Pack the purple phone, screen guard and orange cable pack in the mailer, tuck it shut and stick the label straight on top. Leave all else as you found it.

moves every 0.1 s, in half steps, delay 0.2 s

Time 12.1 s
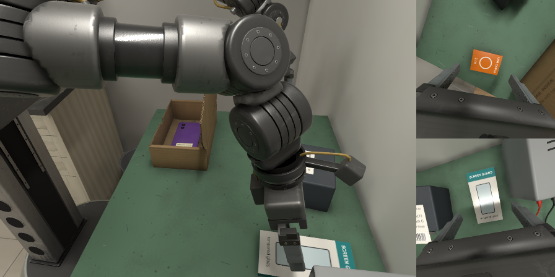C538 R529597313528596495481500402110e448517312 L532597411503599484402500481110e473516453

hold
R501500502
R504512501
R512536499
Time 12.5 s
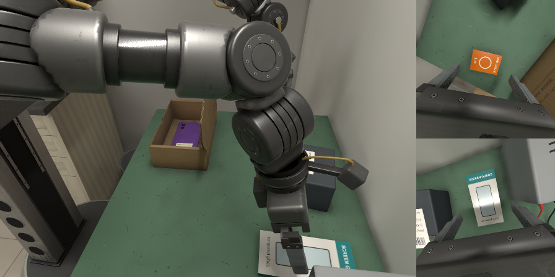C538 R530598313529596494481500402110e449518313 L532597411503599484402500481110e473516453

R518558497
R520566498
R518558497
R514544498
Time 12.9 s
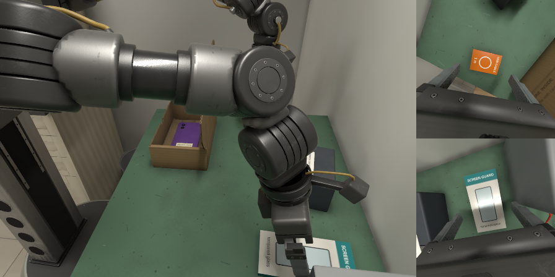C538 R532605313529596494481500402110e451524316 L532597411503599484402500481110e473516453

R508526498
hold
hold
R500500500
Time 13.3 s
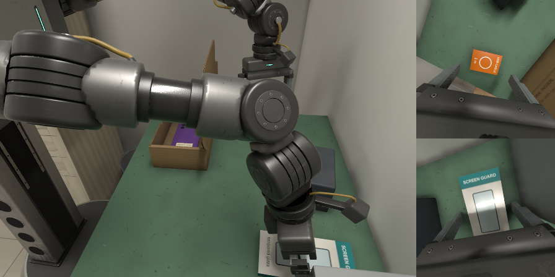C538 R535614312529596494481500402110e453532321 L532597411503599484402500481110e473516453

R500500500500500500462
hold
hold
hold
hold
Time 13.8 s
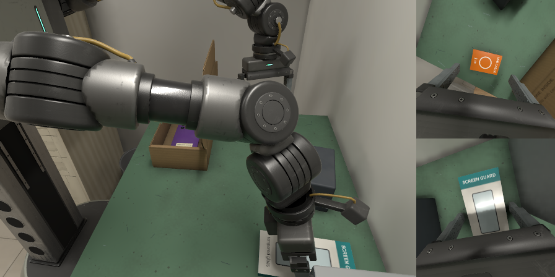C538 R535614312529596494481500402093e453533321 L532597411503599484402500481110e473516453

hold
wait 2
R495470504500498500500
R485442506500494500500e487456470
R455426515499486502500e470438434
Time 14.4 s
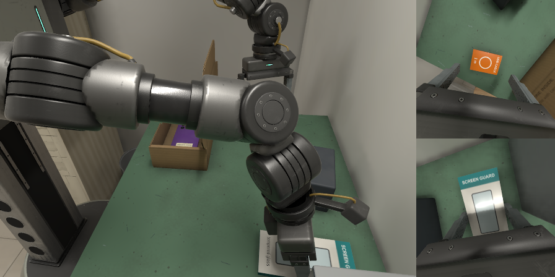C538 R535614312529596494481500402081e453533321 L532597411503599484402500481110e473516453

R420432526498476507500
R396434535497468509500
R382440539497462511500
R375444543498456513500e442432436
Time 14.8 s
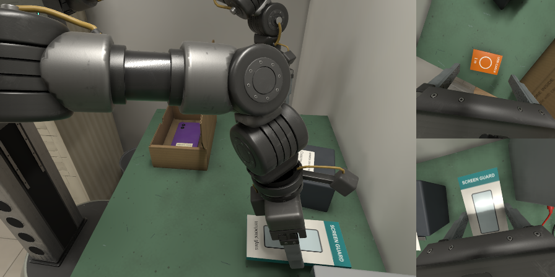C538 R527602315528596496490498400081e448521309 L532597411503599484402500481110e473516453

R374448545498454515500e443436448
R372452548498450515500e445444456
R372454548500448513500e449454461
R373458552501448512500e451460467
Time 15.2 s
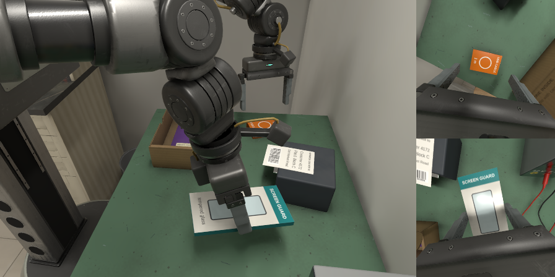C538 R503590324522598500519496402081e436508295 L532597411503599484402500481110e473516453

R373460558503448512500e457464473
R379464569505446509500e464466484
R390468580506446507500e477472494
R413482601507448504500
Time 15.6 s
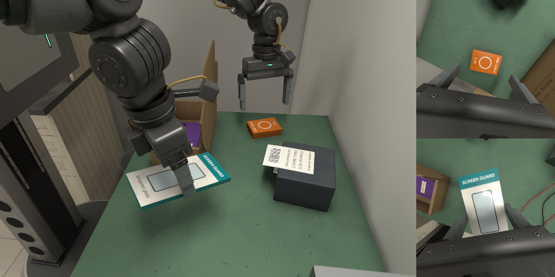C538 R478581334514599506552498415081e426499288 L532597411503599484402500481110e473516453

R442498615509450502500
R480518629508450500500
R512530632510452497500
R536538631512454497500
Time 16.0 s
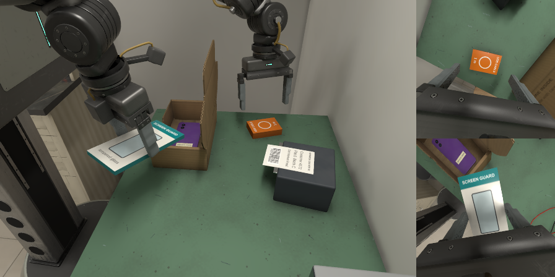C538 R460577353509599514579501439081e425495290 L532597411503599484402500481110e473516453

R549542625513458494500
R554544620511462495500
R554542611508468493500
R549534594507474494500
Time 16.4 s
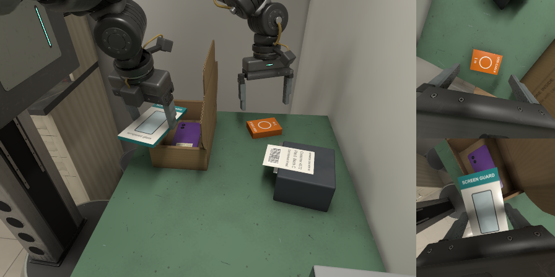C538 R466584378506597523594502467081e440501306 L532597411503599484402500481110e473516453

R537526570505482496500
R520516538
hold
hold
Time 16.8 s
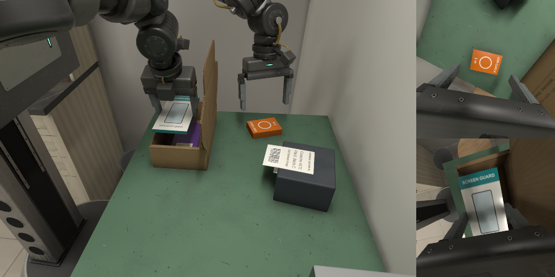C538 R476591397504596528599500486081e449508322 L532597411503599484402500481110e473516453

hold
hold
R508526500
R516554497
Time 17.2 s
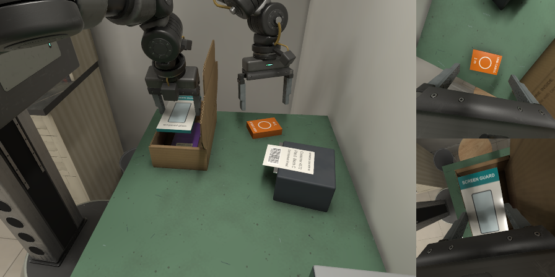C538 R476591398504596529599500487081e450508324 L532597411503599484402500481110e473516453

R514576498
R506578498
R500566500
R498546501499500498510
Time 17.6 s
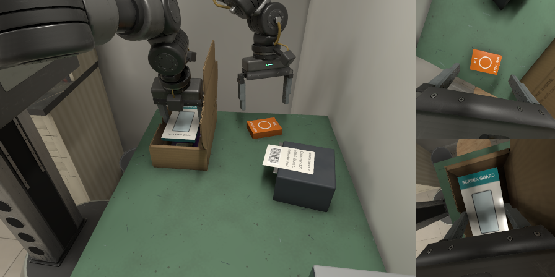C538 R479600398504596529599500487081e452515325 L532597411503599484402500481110e473516453

R500524500
hold
R500500500
hold
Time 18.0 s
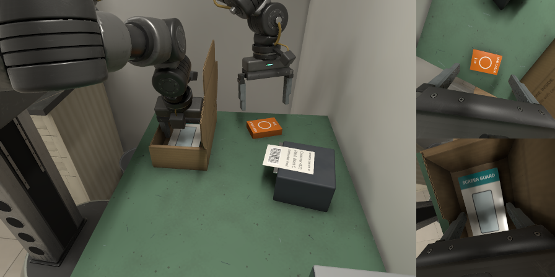C538 R479611398504596528599500487091e454522325 L532597411503599484402500481110e473516453

hold
R500468500 L501526496
R500436500e489448497 L500552492
R498412499 L499566490
R490410493 L500560492e504554486
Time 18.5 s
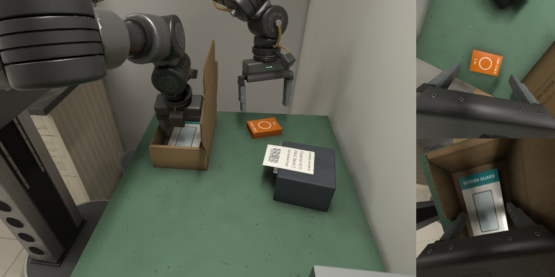C538 R479607398504596529599499487091e453521325 L532600410503599484402500481110e473517453

R473408472497500503500 L500550494e500546485
R459408445491500505460 L500538494500500500462
R455412419485500506460 L501520496
R463416402483502505460
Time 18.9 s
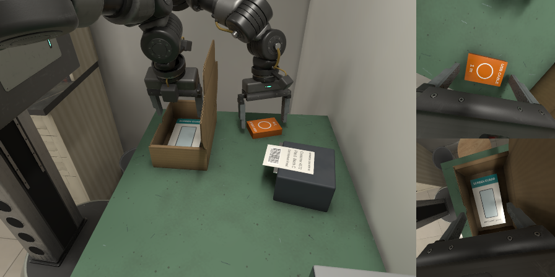C538 R475589395504596527599500487091e449507322 L532612409503599484402500481110e474527450

R478422390481502506460
R497428384481500506500
R525444380480498504500e455450474
R549466383482498501500e463450496
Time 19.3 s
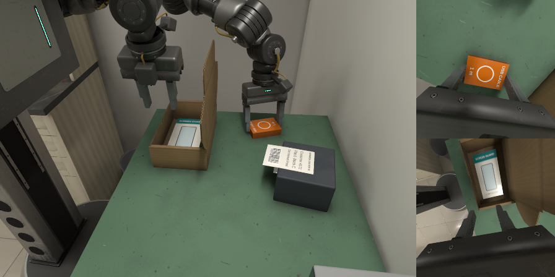C538 R469572375501599516599501486039e439493312 L532613408503599484402500481082e474529449

R570500398484498501500e491472517
R581530420485498500500
R572546448487500500500
R556544469491500498500
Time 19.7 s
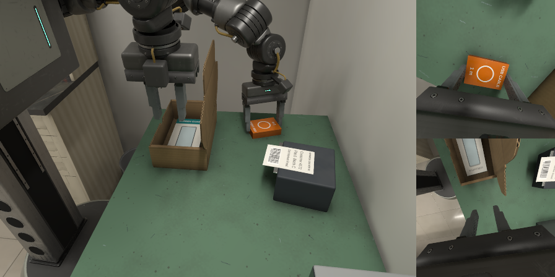C538 R479568354500600505599501487034e432485310 L532613408503599484402500481081e474529449

R531528485
hold
hold
hold
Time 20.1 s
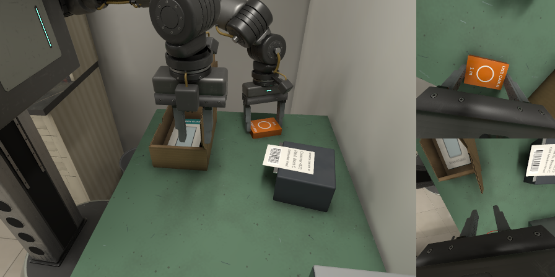C538 R489575348500600501599500487034e438489314 L532613408503599484402500481081e474529449

hold
L500474506
L497450518
L491444547500502500500
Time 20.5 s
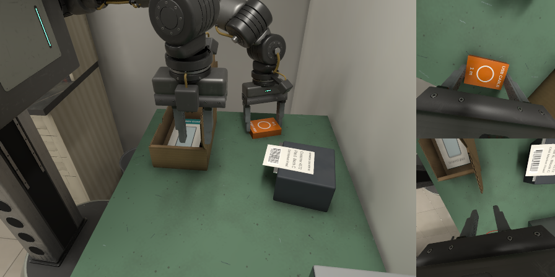C538 R489575348500600500599500487034e438489314 L532613408503599484402500481081e474529449

L479458579500504500500
L469466607499506498500
L458466621499508498500e496442656
L443464617499510496500
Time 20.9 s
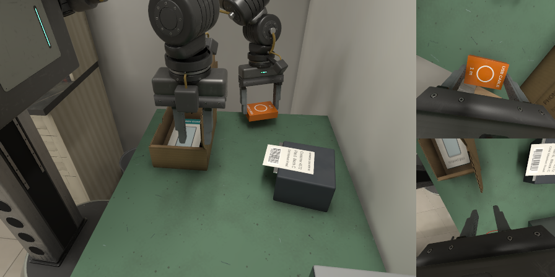C538 R489575348500600500599500487034e438489314 L530603419504599485402501483081e476520462

L428462609501510496500
L411456593501510498500
L397452576501510498500e451454619
R500500500 L386450544500512500500e451454589
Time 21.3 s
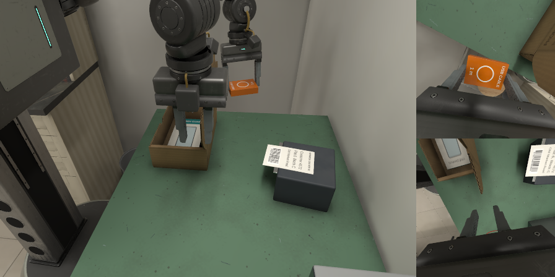C538 R489575348500600500599500487034e438489314 L518596442507598484401505489081e473509493

L379450513501512502500e457456560
L381454472501512504500e474460518
L390462437501512504500e493464477
L408478406502512506500e512470434
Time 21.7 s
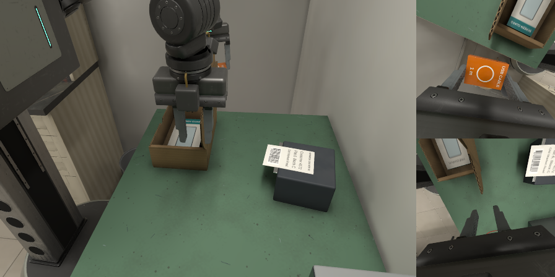C538 R489575348500600500599500487034e438489314 L495586450507598483400507497081e464500513

L427494386502512508500e526480403
L450508373502512508500e531494380
L469520367502512506500e531506372
L486530369499510504500e527518371
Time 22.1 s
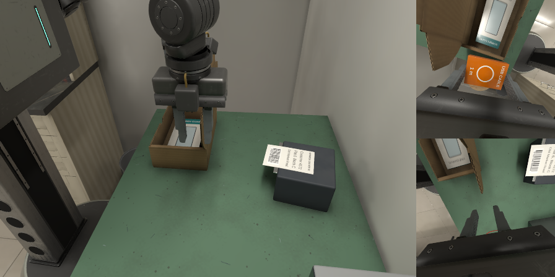C538 R489575348500600500599500487034e438489314 L478582431502599484400503505081e465494503

L497534378499508502500
L507532402498506501500
L508526429498504501500
L505514461
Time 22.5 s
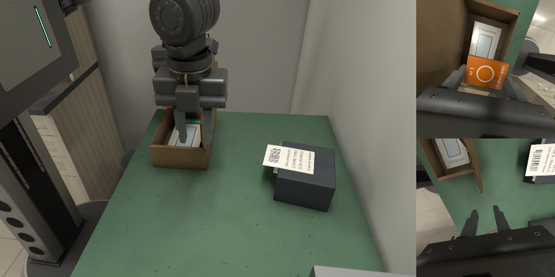C538 R489575348500600500599500487034e438489314 L475588406498599485401500512081e470497477

L502504487
hold
hold
hold
